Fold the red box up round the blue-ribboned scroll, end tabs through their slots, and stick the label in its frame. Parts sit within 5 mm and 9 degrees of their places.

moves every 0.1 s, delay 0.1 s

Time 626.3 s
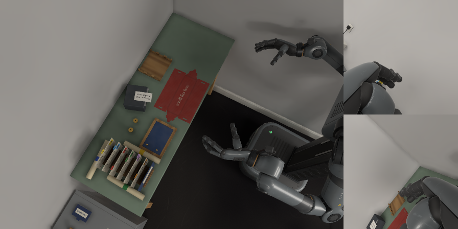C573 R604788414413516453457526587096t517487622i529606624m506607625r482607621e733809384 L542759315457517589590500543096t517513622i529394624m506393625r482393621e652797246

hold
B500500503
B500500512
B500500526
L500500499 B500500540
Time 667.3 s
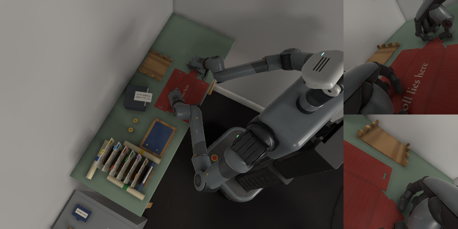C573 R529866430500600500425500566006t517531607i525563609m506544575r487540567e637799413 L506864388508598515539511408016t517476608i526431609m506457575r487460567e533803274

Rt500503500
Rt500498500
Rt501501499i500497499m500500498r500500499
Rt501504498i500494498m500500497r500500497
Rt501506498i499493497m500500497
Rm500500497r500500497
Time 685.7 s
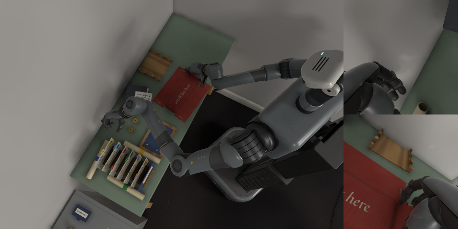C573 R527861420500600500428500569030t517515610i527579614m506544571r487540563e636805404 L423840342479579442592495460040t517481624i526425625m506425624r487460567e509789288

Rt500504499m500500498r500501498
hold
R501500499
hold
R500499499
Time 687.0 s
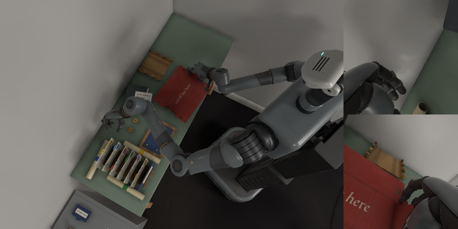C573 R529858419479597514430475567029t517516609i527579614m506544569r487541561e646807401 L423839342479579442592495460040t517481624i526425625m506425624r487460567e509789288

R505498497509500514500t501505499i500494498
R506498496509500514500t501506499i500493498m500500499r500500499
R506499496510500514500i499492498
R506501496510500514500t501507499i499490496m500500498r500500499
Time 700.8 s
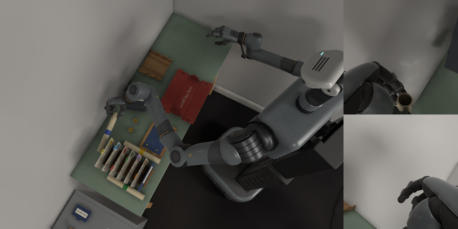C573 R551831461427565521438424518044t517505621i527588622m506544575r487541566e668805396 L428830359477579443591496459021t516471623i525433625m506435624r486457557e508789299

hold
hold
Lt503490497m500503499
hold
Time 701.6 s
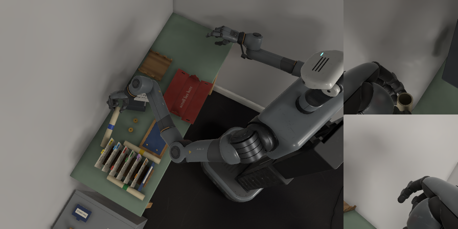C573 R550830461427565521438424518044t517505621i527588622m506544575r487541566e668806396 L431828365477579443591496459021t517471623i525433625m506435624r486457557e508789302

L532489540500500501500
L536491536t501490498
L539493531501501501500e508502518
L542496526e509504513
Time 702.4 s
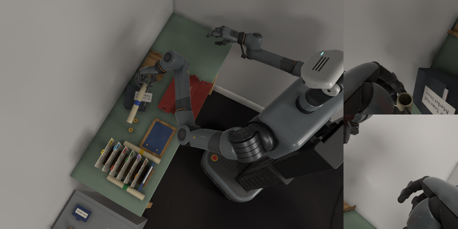C573 R550831461427565521438424518044t517505621i527588622m506544575r487541566e668805396 L466822392474579444590499457021t517471623i525433625m506435624r486457557e516793320

L547501517t502490497
L547501518
L547501518501501500500t502490498e516503516
L547501518501501501500
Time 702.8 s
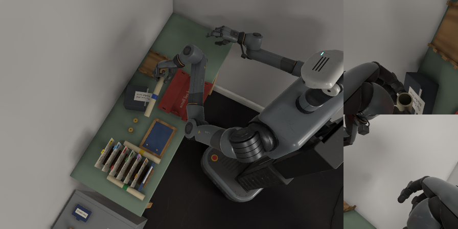C573 R550831461427565521438424518044t517505621i527588622m506544575r487541566e668805396 L487823400473579444590500457021t517471623i525433625m506435624r486457557e524796326

L548501518t502488497
L548503518t502490497
L547507517500501500500t502488497e532504518
L543516516t502487497i499509498m500504499e533505515
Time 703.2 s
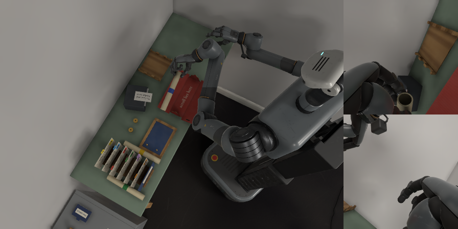C573 R550831461427565521438424518044t517505621i527588622m506544575r487541566e668805396 L510825409472579445590502456021t517471623i525433625m506435624r486457557e536797336

L539525513500500500500t501488497i499508498m500503499e524501513
L529531509t501489497e510498509
L519534505t502488497i499509498m500504499e502496506
L510529502t502486496m500505498e499496504
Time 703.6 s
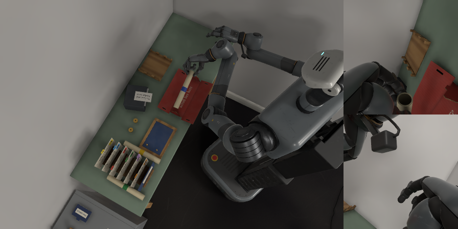C573 R551831461427564521438424518044t517505621i527588622m506544575r487541566e668805396 L524837413471578445590502456021t517471623i525432625m506435624r486457557e543797340

L505520501501500500500i499510497e497497503
L502510500e497499501
Lt502488497i499509498m500504499
L500500500t502490498i499507498m500503499
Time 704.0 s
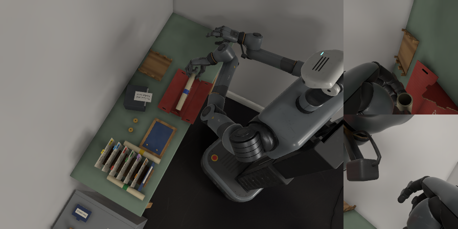C573 R551831461427565521438424518044t517505621i527588622m506544575r487541566e668805396 L525843414471579445590502456021t517471623i525433625m506435624r486457557e542796341

hold
L500501499
L502505497500502500500
L504510496500504500500
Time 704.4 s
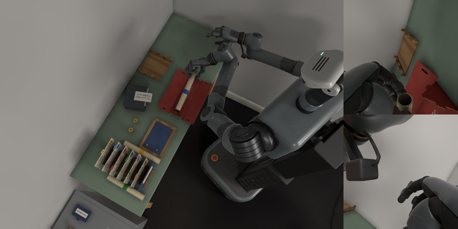C573 R550831461427565521438424518044t517505621i527588622m506544575r487541566e668805396 L526844413471579446589502455021t517471624i525433625m506435624r486457557e542797340

L503512496
L501511498
L500512500501500499500
L500514500503500498500
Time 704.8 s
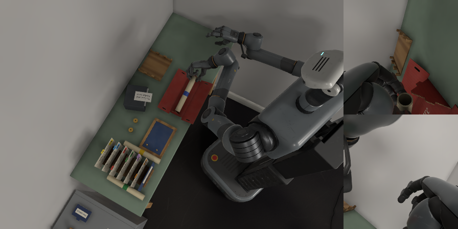C573 R551831461427564521438424518044t517505621i527588622m506544575r487541566e668805396 L527849412470579447588502453021t517471624i525433625m506435624r486457557e543798339

L499514499505500497500
L499514499505500497500
L499513499505500498500
L500512499505500498500
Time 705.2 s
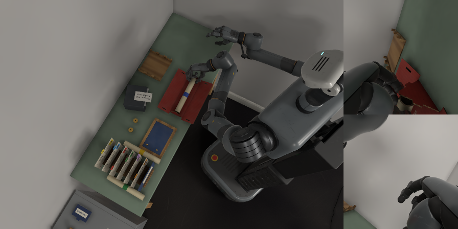C573 R551831461427565521438424518044t517505621i527588622m506544575r487541566e668805396 L526855412473583452588502453021t517472624i525433625m506435624r486457557e543799337

L500510499504501498500
L500507500503501498500
L500504500502500499500
hold
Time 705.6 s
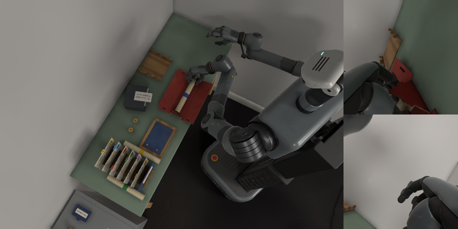C573 R551831461427565521438424518044t517505621i527588622m506544575r487541566e668805396 L526859412475586457588502452021t517472624i525433625m506435624r486457557e543801334

hold
hold
L500501500
L499502500t501492498i500505499m500502500
Lt500497500i500502500m500501500
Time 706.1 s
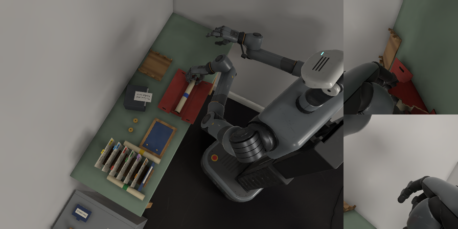C573 R551831461427564521438424518044t517505621i527588622m506544575r487541566e668805396 L526859412475587457588502453021t517472624i525433625m506435624r486457557e543801334

Lt500501500i500499500m500499500
Lt500501500i500499500
Lt500501500i500498500m500498500
L500501499t501502500i500497500m500497500
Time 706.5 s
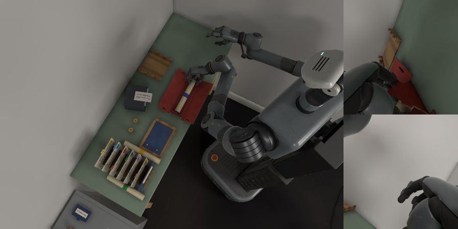C573 R551831461427565521438424518044t517505621i527588622m506544575r487541566e668805396 L526860413475587457588502453025t517474624i525431625m506434624r486457557e543801334

Lt501506500i501494500m500494500r500501502
Lt500510500i501492500m500489501r500501505
Li501495500m500492501r500503506
Lt499504500r500502506
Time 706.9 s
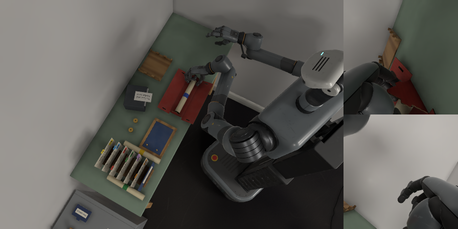C573 R551831461427564521438424518044t517505621i527588622m506544575r487541566e668805396 L526860412475587457588502453040t517481624i526424625m506425624r487458560e543801334

Lm500499500r500501505
hold
Lr500500502
hold
L500496500
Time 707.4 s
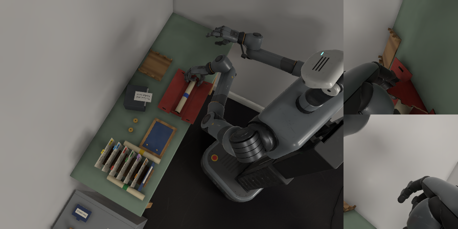C573 R551831461427564521438424518044t517505621i527588622m506544575r487541566e668805396 L526860412475587457588502453044t517484624i526424625m506423625r487460566e543801334

L500479500
L500462499t500502500i500498500m500498500
L502457496504501500500t500507500i501492500m500492500e486500490
L505460490507503501500t500508500i501492500e484503482
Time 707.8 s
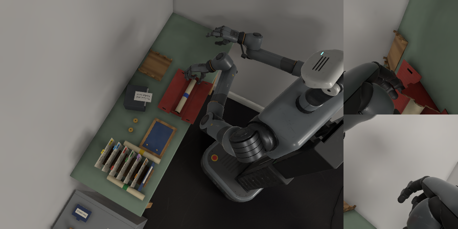C573 R551831461427565521438424518044t517505621i527588622m506544575r487541566e668805396 L526851412475587457588502453045t517484624i526423625m506423625r487460566e541801333

L508468481511505501500
L512477474514506501500
L514485468515507502500
L516491465515507502500
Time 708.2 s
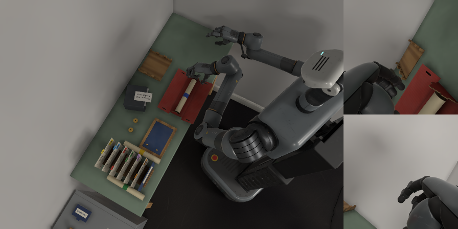C573 R550831461427564521438424518044t517505621i527588622m506544575r487541566e668805396 L530836404471593477584513447060t516491624i527415625m506415625r487460566e533805315

L516498464514507502500e490504450
L516504465515507502500e490499449
L516511466515506501500e491495449
L516515466515506501500
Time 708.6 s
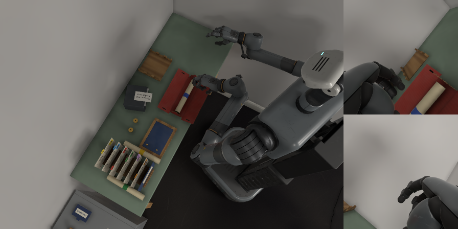C573 R550831461427564521438424518044t517505621i527588622m506544575r487541566e668805396 L537835389467594503577529443060t516492624i527415625m506415625r487460566e529805292

L515517467515507501500
L514517470514507501500
L508511481508504501500
hold
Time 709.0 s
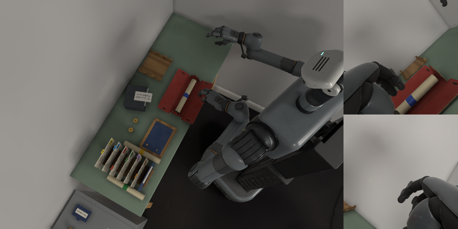C573 R550830461427564521438424518044t517505621i527588622m506544575r487541566e668805396 L543842377467591525572542444060t516492624i527415625m506415625r487460566e527800276

L500501500500500500500
L500500501
Ri500501500
Rt516508502i501509500m500500505r500499502
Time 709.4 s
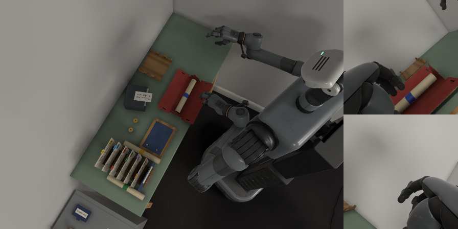C573 R551831461427565521438424518044t517505621i527588622m506544575r487541566e668805396 L544842376466591526571542444060t516492624i527415625m506415625r487460566e527800276

Rt543529497i502524496m500511531r500499516
Rt554555481i504541485m500554549r499526547
Rt538572463i504539480m500597527r494577545
Rt498572457i503525484m500595493r492597515
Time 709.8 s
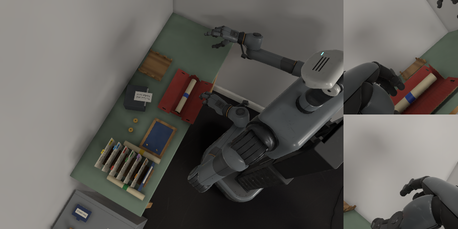C573 R551831461427565521438424518038t569543612i531622614m506574621r487550603e668805396 L544842376466591526571542444060t516492624i527415625m506415625r487460566e527800276

Rt482547470r493573486
Rt489517489i501506494m500511492
Rt495502501i500500499m500491507r499510491
Rt495492511i499489509m500446521r502481512
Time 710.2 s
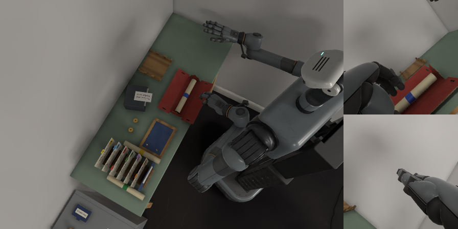C573 R551831461427564521438424518027t563600576i533640600m506647608r479639602e668805396 L544842376466591526571542444060t516492624i527415625m506415625r487460566e527800276

Rt487486515i498481515m500405495r507425513
Rt478482514i498479515m500409454r508401476
Rt479485508m500450440r505427442
Rt487491504
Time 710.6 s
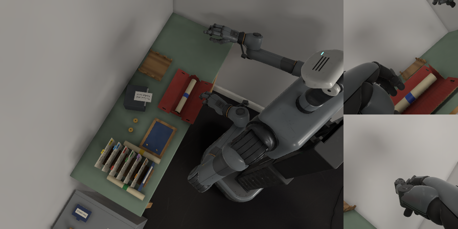C573 R551831461427565521438424518000t550587591i531622614m506552605r486564613e668805396 L544842376466591526571542444060t516492624i527415625m506415625r487460566e527800276

Rt495495503i499493504
Rt497498501m500500496
Rr500501498 Li500499500
Lt516492501i501490499m500495501r500500502
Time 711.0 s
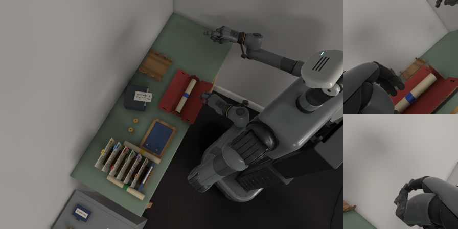C573 R551831461427565521438424518000t536577595i530611620m506540565r487537560e668805396 L544842376466591526571542444060t516492624i527415625m506415625r487460566e527800276

Lt542471494i502477496m500483501r500501515
Lt554447478i504458484m500457495r499475546
Lt537431461i505458478m500448485r494424546
Lt496431456m500459481r492403516
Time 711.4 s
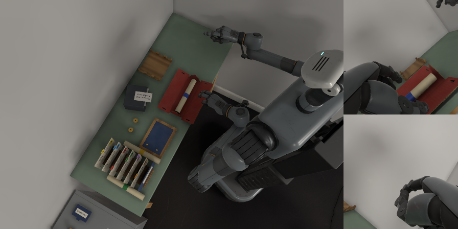C573 R551831461427565521438424518000t535577595i530610621m506540565r487538559e668805396 L544842376466591526571542444057t559466619i530390620m506394626r487459588e527800276

Lt483455470m500480487r493422482
Lt490484490i501493493m500490491r497473486
Lt497500502i499506506m500502501r499494495
Lt497515510i496536523m500542518r502519512
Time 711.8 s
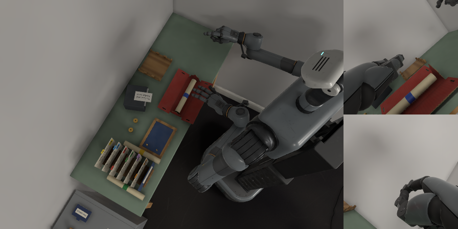C573 R551831461427565521438424518000t535577595i530610621m506540565r487538559e668805396 L544842376466591526571542444028t563400576i533361600m506352607r479362603e527800276

Lt486527512i493569527m500588503r506568511
Lt475539507i492578514m500592466r508592478
Lt467542496i495555501m500557455r505571452
Lt476529494i498525496m500517470r502529458
